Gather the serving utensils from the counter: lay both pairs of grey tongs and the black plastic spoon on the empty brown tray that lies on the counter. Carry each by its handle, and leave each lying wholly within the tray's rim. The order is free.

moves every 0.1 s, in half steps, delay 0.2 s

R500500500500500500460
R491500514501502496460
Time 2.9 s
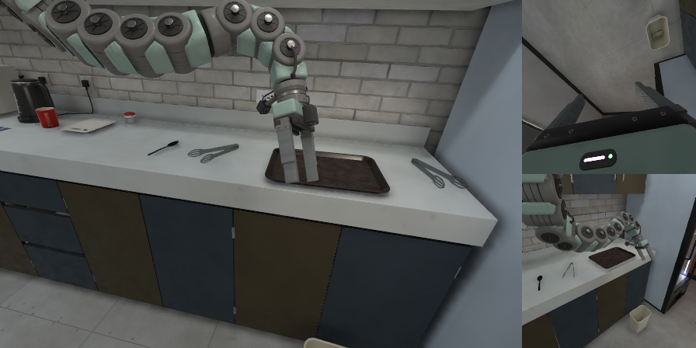C527 R524562363517584448550538578110e457502393

R477504534506506489460
R460508556510510482500
R449512573514512477500e452524463
R439514586519514476460e452522471
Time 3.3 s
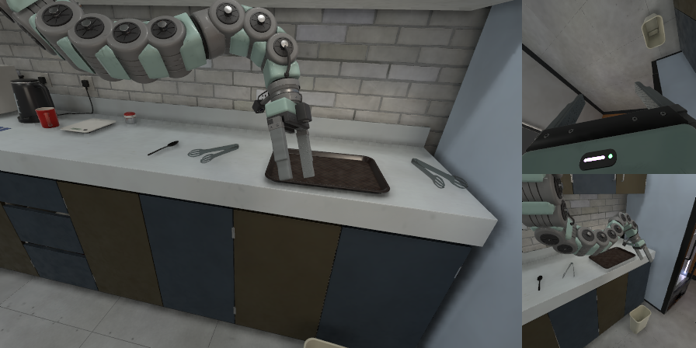C527 R521562368521584449554533577106e455504391

R436516591521516476460e455514480
R434514593523516478467e461504486
R433514591524516479500e466494488
R431516593526516480500e470494496
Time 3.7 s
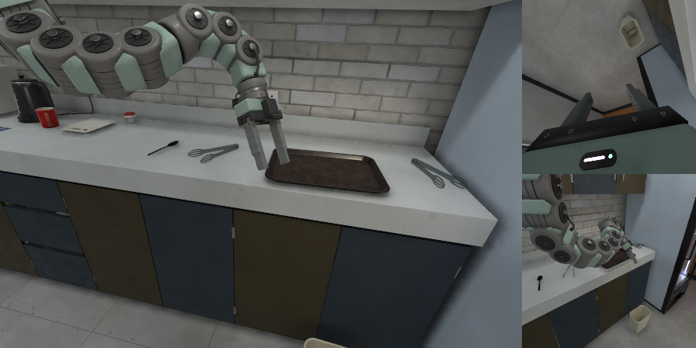C527 R509564387533584457566512574070e444509385

R431514593526518483500e472498505
R430512594528516486500e474504511
R429514593530516487500e473506513
R427516591530516487500e474506517
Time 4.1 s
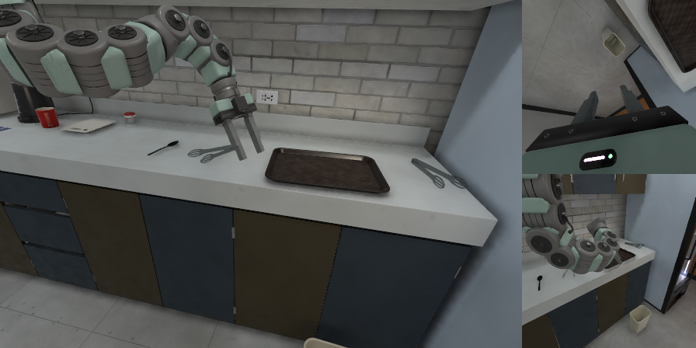C527 R495566406542585468574488566050e436508384

R429514593531518489500e474512522
R427512591533518493500e474516525
R426512590531516495500e474516528
R424512591531516497500e474516531
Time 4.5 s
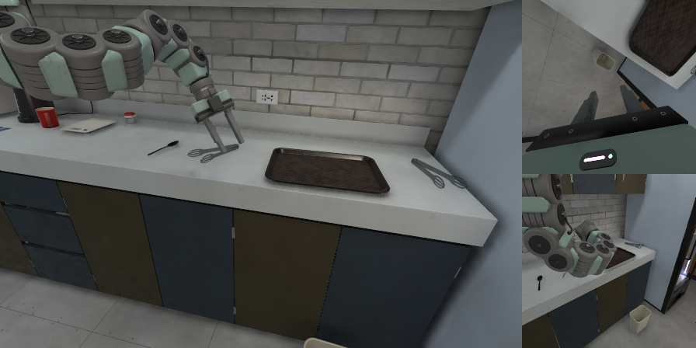C527 R480569426548586481579468552050e431510388

R422512591533516499500e473518535
R424512589531518500500e474516537
R420512587531518503500e480510539
R422510586530516504500e484502538
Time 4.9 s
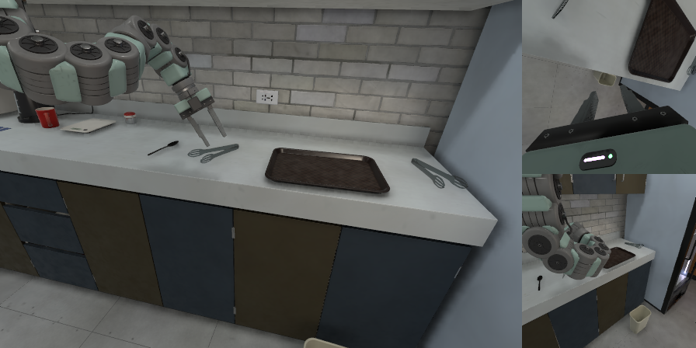C527 R464571445549587495583455533050e425513394

R420510584531516506500e483504539
R417512584530516507500e480506542
R416512583528516512500e478510547
R417510584527516513500e480506548
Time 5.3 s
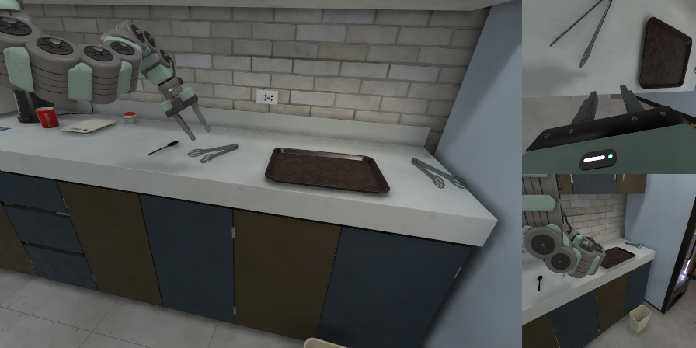C527 R448574464547588508587452512050e421515403

R416510583527518513500e477506551
R416512580525518514500e476506552
R415510579525516517500e476506546
R412510579524516519500e474504551
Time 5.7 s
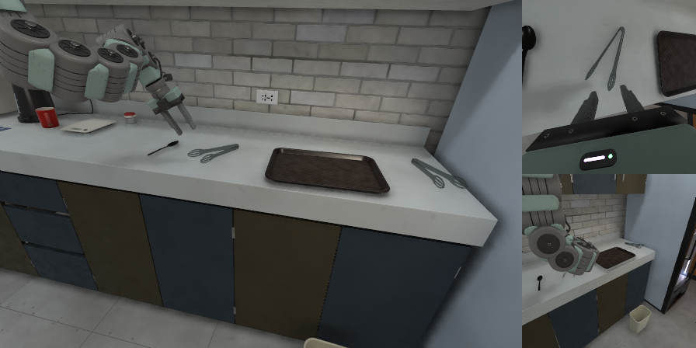C527 R430576482542589520591459491050e416516415

R412510579522516520500e471504554
R412508579520518520500e461512552
R410508577518518521500
R409508576517516523500
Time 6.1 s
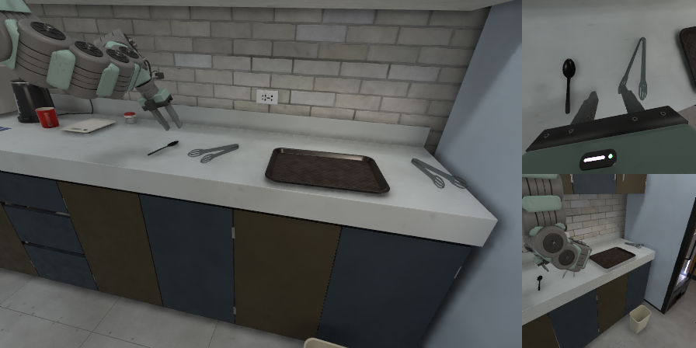C527 R412579499534589529593474474050e410518426

R413508574517516523500
R423506564514514520500
R440506550510512516500
R462502532506508511500
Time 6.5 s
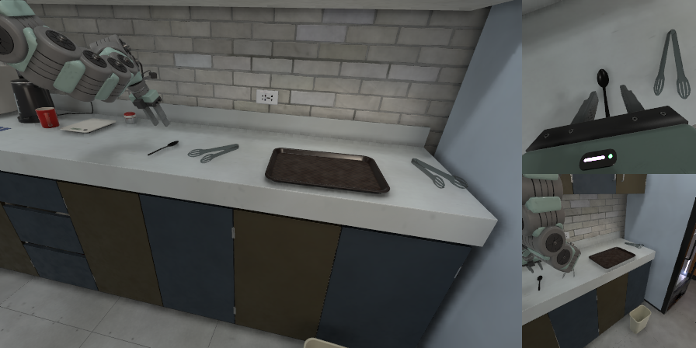C527 R393581515524590536591492459050e399522438

R486500514
R499500501501500501500
R501500499
hold
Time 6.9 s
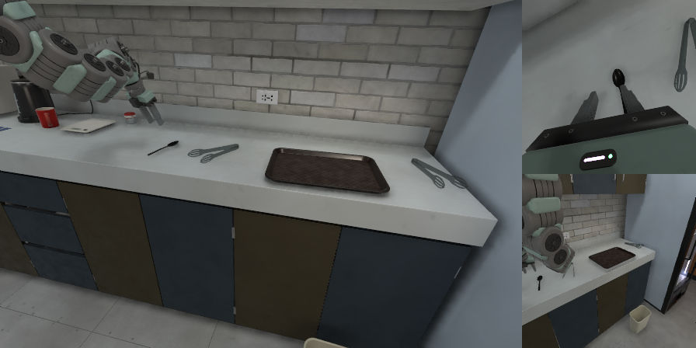C527 R386582521520590538589500455050e393524444

hold
R500502500
R500510500e503504500
R500524500e504520501
R500538500e503538500
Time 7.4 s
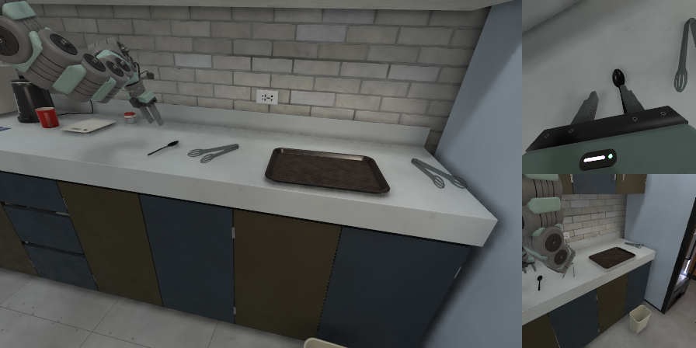C527 R386582521519590538589500455050e393524443

R500550500e500548497
R501554501e500548497
R500548500e499546499
R499542501e499544499
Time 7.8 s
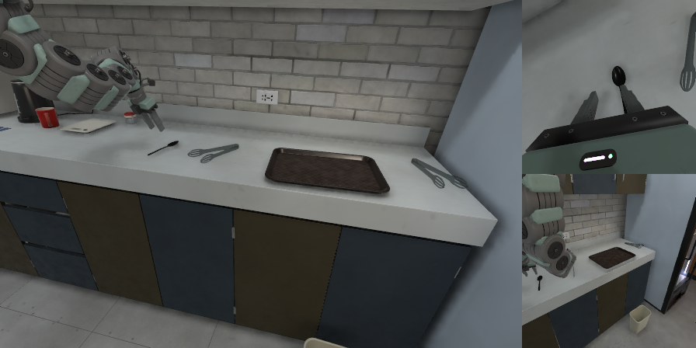C527 R386590521519590538589500455050e394531443

R499540501e500542500
R500536500e501540501
R500524500e503532503
hold
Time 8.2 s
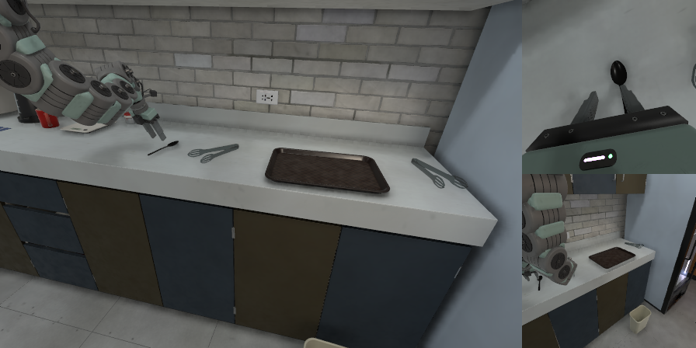C527 R387600521519590538589500455050e393541443

hold
hold
hold
R500502500
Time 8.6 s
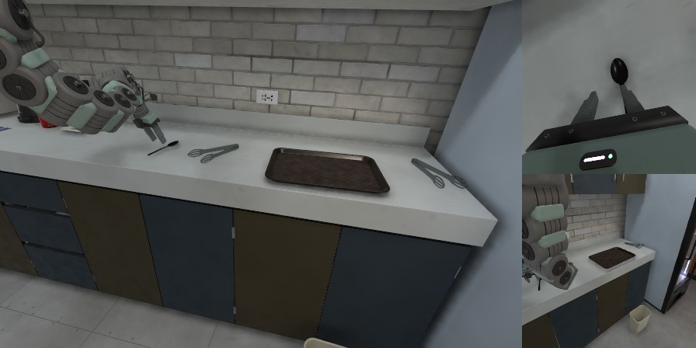C527 R386602521519590539589500455050e394545443

R501502493
R510506470499498501500
R517512449499496501500
R517512444497496500500
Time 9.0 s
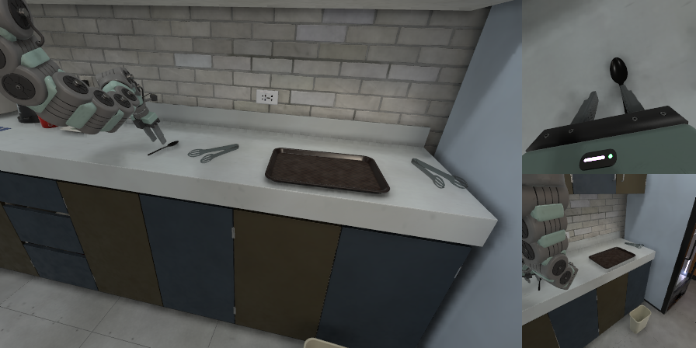C527 R387603520519590538589500455050e394545443

R512510455
R509506475499498501500
R503502492
R500498503499500501500
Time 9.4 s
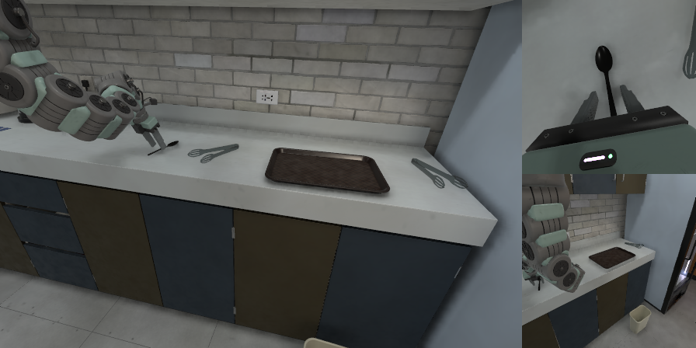C527 R390605509518591538590500457050e398547433

R499500501
hold
R500504500
R503504503
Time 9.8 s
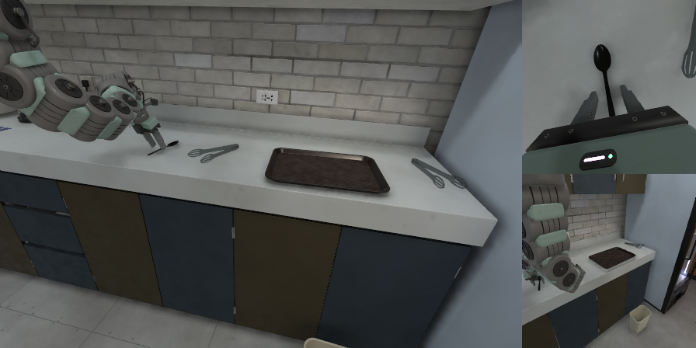C527 R390605509517591537590500457050e399547432

R503506503
R500506503
R500506503
R501506501
